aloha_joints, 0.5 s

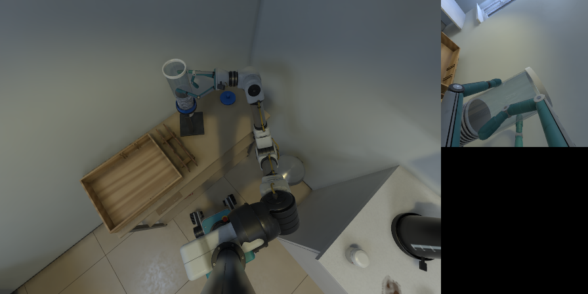R joints 44 24 3 115 93 -73 35, 653 -87 1183, 38 93 1, 79 -33 52, 84, tips 0 -37 200, -38 -22 122, -49 41 201. Torso joints 280. Base. Camera 112 -30 1778, 33 -14 -93, -41 -91 0
[0.763, 0.414, 0.057, 2.001, 1.618, -1.271, 0.608, 0.48, 0.000, -0.037, 0.200, -0.038, -0.022, 0.122, -0.049, 0.041, 0.201, 0.280, 0.000, 0.000, 0.000]

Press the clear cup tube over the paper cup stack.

[0.739, 0.401, 0.068, 2.002, 1.614, -1.281, 0.586, 0.40, 0.000, -0.018, 0.197, -0.038, -0.021, 0.123, -0.026, 0.014, 0.200, 0.279, 0.000, 0.000, 0.000]
